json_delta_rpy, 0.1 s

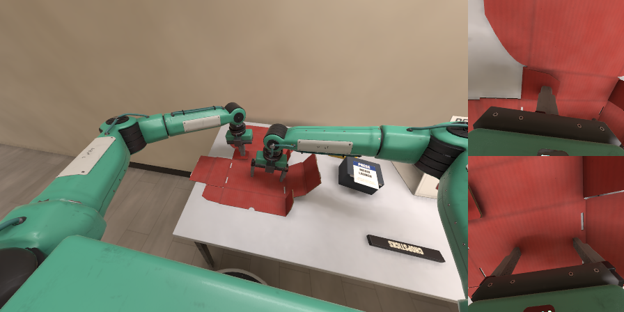R 551 -35 15, 0 0 -100, 0 -100 0, 110. L 658 86 24, 0 -20 -98, 0 -98 20, 0. Base. Camera 132 17 546, 68 15 -72, 21 -98 0

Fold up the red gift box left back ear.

{"left": {"position": {"x": -7.2, "y": 5.6, "z": 13.1}, "rotation": {"roll": 2.5, "pitch": 0.1, "yaw": 0.0}}}
